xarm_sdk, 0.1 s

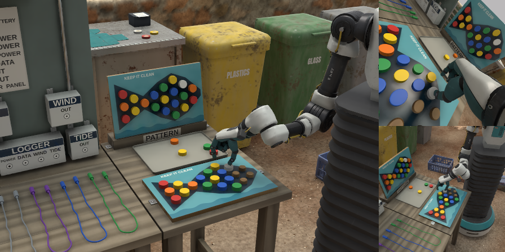R 389 -392 49, 5 -13 -99, 19 -97 13, 29, tips 14 16 124, 15 77 126, 7 43 74, -10 40 64, -21 39 59. Base. Camera 1484 489 850, -65 -62 -44, -69 72 1
arm.set_servo_cartesian([389.0, -392.3, 48.5, 172.3, -1.2, 11.0])
arm.set_gripper_position(254)
arm.move_thumb(14.2, 16.3, 124.0)
arm.move_index(15.0, 76.8, 125.7)
arm.move_middle(6.6, 43.3, 73.8)
arm.move_ring(-9.8, 39.9, 64.5)
arm.move_little(-21.5, 38.9, 59.4)
base.move(0.0, 0.0, 0.0)

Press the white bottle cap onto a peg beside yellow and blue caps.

arm.set_servo_cartesian([386.1, -393.3, 32.0, 171.9, -0.1, 10.8])
arm.set_gripper_position(237)
arm.move_thumb(15.5, 18.7, 124.2)
arm.move_index(15.1, 76.8, 125.7)
arm.move_middle(6.6, 43.3, 73.9)
arm.move_ring(-9.9, 39.9, 65.9)
arm.move_little(-20.8, 39.5, 59.0)
base.move(0.1, -0.1, 0.0)
